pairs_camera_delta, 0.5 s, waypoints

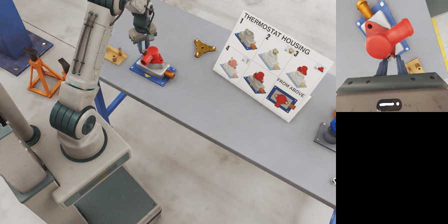R -108 -282 1406, -3 54 84, -87 41 -29, 22. Base. Camera 1144, 2 -54 -84

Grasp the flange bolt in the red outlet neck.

position x=+0 y=+2 z=-2 rotation rx=+1.4 ry=-31.8 rz=-49.4 grip=-22 | base forward=+0 left=+0 turn_left=+0.0
